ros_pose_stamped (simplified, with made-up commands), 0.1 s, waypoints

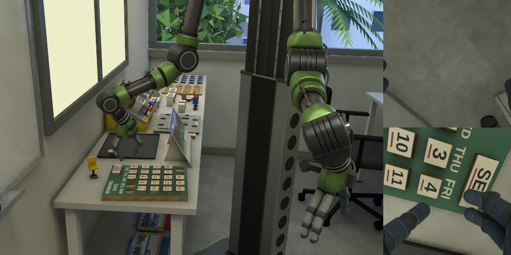R 390 -295 79, 1 1 -100, 95 -31 1, 37, tips 0 -28 145, 12 27 147, -12 26 147. L 442 594 234, 0 0 -100, -100 0 0, 126, tips 0 75 145, 12 -74 147, -12 -74 147. Base. Camera 1198 956 720, -64 -69 -33, -74 67 3
right_pose: {position: {x: 0.3899, y: -0.2951, z: 0.0786}, orientation: {x: 0.810, y: 0.587, z: 0.005, w: 0.001}}
right_gripper: {position: 0.0373}
right_thumb: {thumb_x: 0.0000, thumb_y: -0.0279, thumb_z: 0.1449}
right_index: {index_x: 0.0115, index_y: 0.0265, index_z: 0.1468}
right_middle: {middle_x: -0.0115, middle_y: 0.0265, middle_z: 0.1466}
left_pose: {position: {x: 0.4417, y: 0.5941, z: 0.2337}, orientation: {x: 0.707, y: -0.707, z: 0.000, w: 0.002}}
left_gripper: {position: 0.1261}
left_thumb: {thumb_x: 0.0000, thumb_y: 0.0752, thumb_z: 0.1454}
left_index: {index_x: 0.0115, index_y: -0.0741, index_z: 0.1465}
left_middle: {middle_x: -0.0115, middle_y: -0.0741, middle_z: 0.1465}
base: {forward: 0.0000, left: 0.0000, turn_left: 0.000}

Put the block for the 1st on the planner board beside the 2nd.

right_pose: {position: {x: 0.3789, y: -0.3412, z: 0.0772}, orientation: {x: 0.700, y: 0.714, z: 0.002, w: 0.004}}
right_gripper: {position: 0.0370}
right_thumb: {thumb_x: 0.0000, thumb_y: -0.0278, thumb_z: 0.1449}
right_index: {index_x: 0.0115, index_y: 0.0264, index_z: 0.1467}
right_middle: {middle_x: -0.0115, middle_y: 0.0262, middle_z: 0.1466}
left_pose: {position: {x: 0.4417, y: 0.5941, z: 0.2338}, orientation: {x: 0.707, y: -0.707, z: 0.000, w: 0.001}}
base: {forward: -0.0001, left: 0.0001, turn_left: 0.000}
